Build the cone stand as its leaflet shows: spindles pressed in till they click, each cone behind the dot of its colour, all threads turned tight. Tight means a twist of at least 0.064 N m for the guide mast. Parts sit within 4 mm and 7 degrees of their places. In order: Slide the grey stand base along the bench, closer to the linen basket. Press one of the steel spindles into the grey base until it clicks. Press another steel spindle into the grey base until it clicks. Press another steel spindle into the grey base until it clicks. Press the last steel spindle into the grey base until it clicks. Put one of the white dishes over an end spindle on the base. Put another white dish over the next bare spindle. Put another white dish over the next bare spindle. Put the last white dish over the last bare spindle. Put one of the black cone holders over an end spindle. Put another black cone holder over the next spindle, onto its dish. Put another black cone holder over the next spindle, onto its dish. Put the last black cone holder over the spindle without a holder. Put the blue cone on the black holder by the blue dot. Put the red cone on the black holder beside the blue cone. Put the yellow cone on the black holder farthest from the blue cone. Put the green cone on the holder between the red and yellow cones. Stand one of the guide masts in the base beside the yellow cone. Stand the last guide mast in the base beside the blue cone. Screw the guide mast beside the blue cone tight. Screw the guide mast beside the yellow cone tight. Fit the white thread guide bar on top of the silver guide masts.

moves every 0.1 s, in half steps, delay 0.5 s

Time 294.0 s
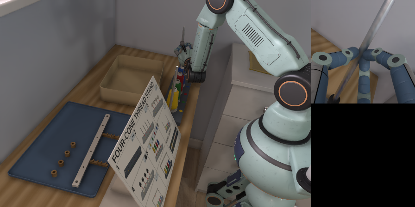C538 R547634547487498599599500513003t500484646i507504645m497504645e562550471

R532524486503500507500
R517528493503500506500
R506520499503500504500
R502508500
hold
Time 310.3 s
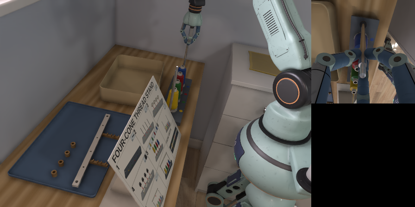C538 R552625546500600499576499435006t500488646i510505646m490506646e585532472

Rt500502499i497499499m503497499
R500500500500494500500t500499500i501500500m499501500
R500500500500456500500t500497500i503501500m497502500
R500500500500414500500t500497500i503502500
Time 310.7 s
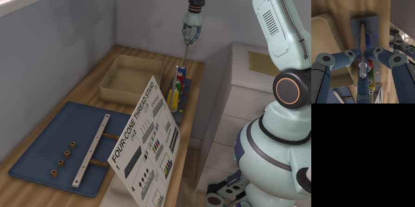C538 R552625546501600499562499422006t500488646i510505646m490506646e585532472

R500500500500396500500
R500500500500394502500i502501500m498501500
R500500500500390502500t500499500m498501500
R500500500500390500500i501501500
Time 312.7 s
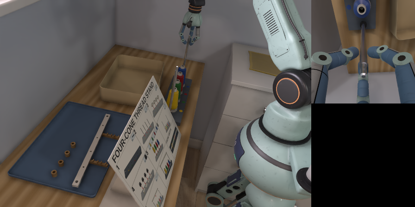C538 R552625546501600500426501567017t500484646i515508646m485508647e585531472

R500500500500394500500
R500500500500392500500
R500500500500392500500
R500500500500392500500t500504500i496498500m504497500
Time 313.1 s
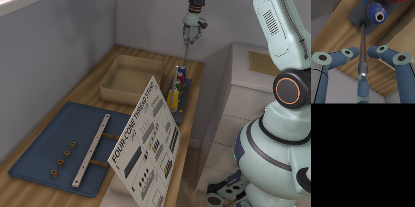C538 R552625546500600500400500491017t500484646i515508646m485508647e585531472

R500500500500390500500
R500500500500398500500t500504500i496498500m504497500
R500500500500438500500t500504500i496497500m505498500
R500500500500488500500t500499500i496497500m501500500
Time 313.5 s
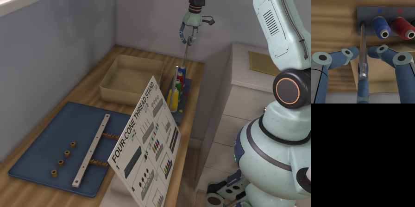C538 R552625546500600500439500421017t500484646i515508646m485508647e585531472

R500500500500544500500t500501500i498499499m503499499
R500502500500588500500t500505497i494496495m508496495
R500502500500606500500t500509496i490495494m512493493
R500500500500608500500t500510495i487495493m513491492
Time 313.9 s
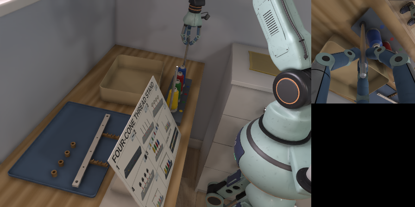C538 R552625546500600499510499400010t500487646i511507647m488506647e585532472

R500500500500608500500
R500500500500608500500
R500500500500610498500
R500500500500610498500m512491492
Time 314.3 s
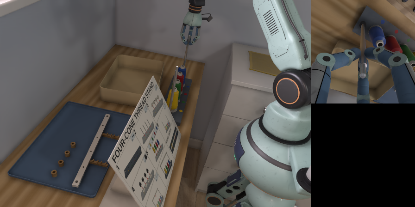C538 R552625546500600499469499405008t500488646i510505646m490506647e585532472

R500500500500608500500
R500500500500606500500
R500500500500608500500
R500500500500610500500
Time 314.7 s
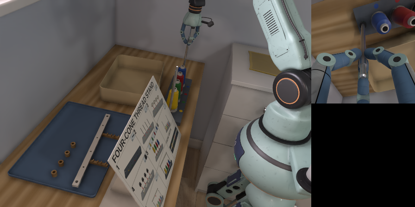C538 R552625546500600500410500457006t500488646i510505646m490506647e585531472

R502500500500608500500i488496494m511490493
R502500500500608500500
R502500500500608500500
R502500500500610500500
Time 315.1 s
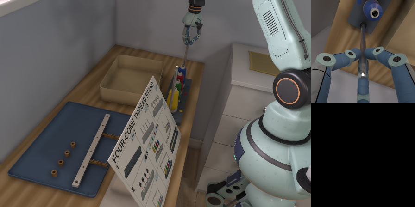C538 R552625546501600499407501538006t500488646i510505646m490506647e585532472

R502500500500610500500
R502500500500610500500
R502500500500608500500
R502500500500608500500
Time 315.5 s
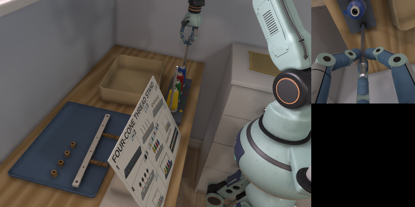C538 R552625546501600499464501593006t500489646i510505646m490505647e585532472

R502500500500608500500
R500500500500608500500
R500500498500608500500
R500500498500608500500
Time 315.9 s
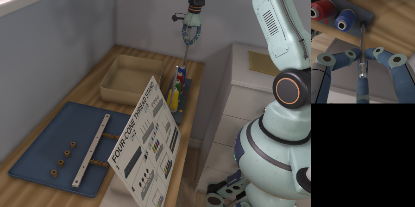C538 R552626546501600499544500590006t500488646i509505646m490505647e585532472

R500500500500608500500
R500500500500606500500
R500500498500608500500
R500500498500602500500
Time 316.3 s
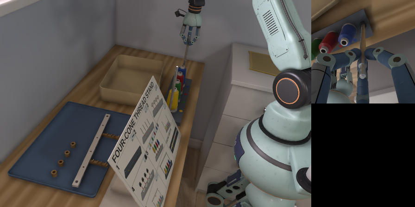C538 R552626546500600499596500528006t500488646i509505646m489505647e585532473

R500500500500562498500
R500500500500522498500
hold
hold
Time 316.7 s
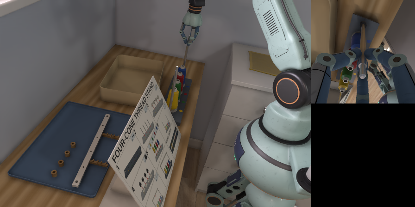C538 R552626546500600499586500449006t500488646i509506646m489505647e585532472

Rt500507497i492497496m509493495
R500500500500494500500t500502499i497499499m503498498
R500500500500456500500t500499500i501501500m499501500
R500500500500414500500t500497500i503502500m497502500
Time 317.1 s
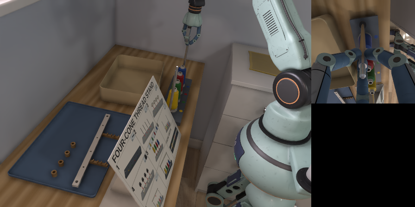C538 R552626546501600499560499420006t500488646i509506646m489505647e585532472

R500500498500394500500t500496500i504502500m497502500
R500500500500392500500
R500500500500392500500t500499500m498502500
R500500500500390500500t500499500i502500500
R500500500500390500500
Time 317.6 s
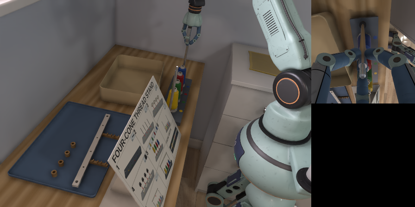C538 R552626546501600499571499430008t500487646i509506646m488505647e585532472

R500500500500392500500i501500500m500501500
R500500500498392500500
R500500500498392500500
R500500502500392500500
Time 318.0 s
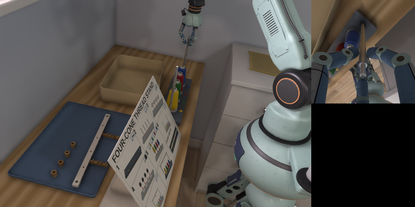C538 R552626546501600499600499503016t500484646i513508646m485507647e585532472

R500500500500390500500
R500500500500390500500
R500500500500392500500
R500500500500392500500
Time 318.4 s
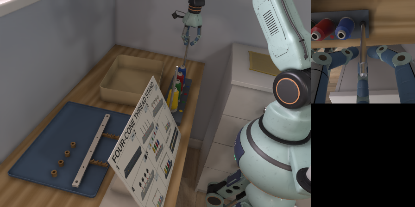C538 R552626546501600500565500576017t500483646i514508646m485508647e585532472

R500500500500392500500
R500500500500392500500
R500500500500392500500
R500500500500392498500
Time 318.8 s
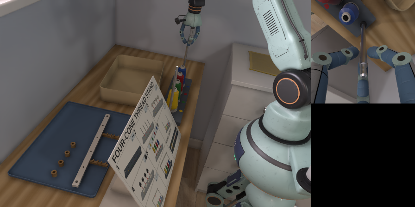C538 R552626546501600500488500599017t500483646i514508646m485508647e585532472

R500500500500390498500
R500500500500390500500
R500500500500392500500
R500500500500392500500
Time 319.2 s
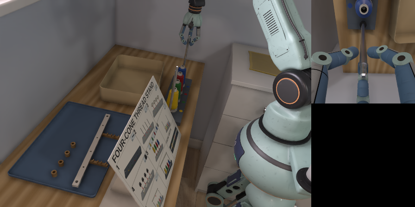C538 R552626546500600500419500559017t500483646i514508646m485508647e585531472

R500500500500390500500
R500500500500392500500
R500500500500390500500t500505500i496498500m505497500
R500500500500392500500
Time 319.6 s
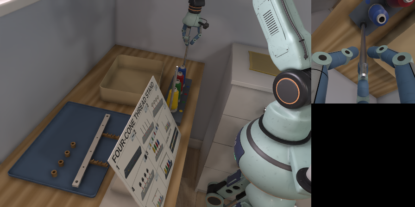C538 R552626546500600500402500481017t500483646i514508646m485508647e585531472

R500500500500400500500i496498500m505497500
R500500500500438500500t500505500i496497500m506497499
R500500500500488500500t500501500i499499500m502499499
R500500500500544500500t500504498i495497497m507497496
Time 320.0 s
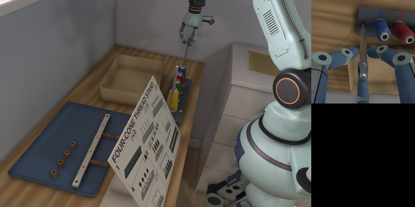C538 R552626546500600500448500415017t500483646i514508646m485508647e585531472

R500502500500586500500t500507495i490494493m511494493
R500500500500606500500t500510495i487493492m514492492
R500500500500608500500t500509495m513492492
R500500500500608500500i488494493
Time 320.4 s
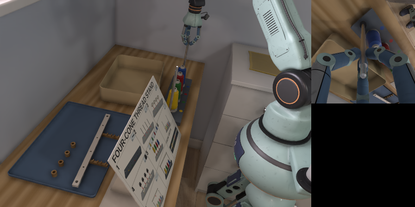C538 R552626546500600499512499401009t500488647i511507647m489506648e585532472

R500498500500610500500m512492493
R500498500500608500500
R500500500500610500500
R500500500500610500500
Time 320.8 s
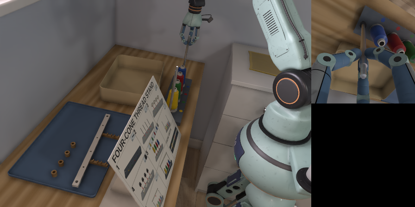C538 R552626546500600499460500408007t500489646i510505646m490506647e585532472

R500498500500608500500
R500498500500608500500
R500500500500606500500
R500500500500608500500i487495493
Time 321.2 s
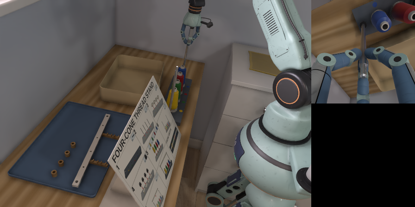C538 R552626546500600500406500466007t500489646i510505646m490506647e585532472

R500498500500610500500
R500500500500608500500
R500500500500608500500
R502498500500608500500
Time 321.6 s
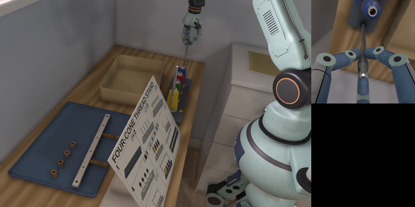C538 R552626546501600500412500547007t500489646i510505646m490506647e585532472

R502500500500608502500
R500500500500608502500
R500498500500610500500
R500500500500608500500
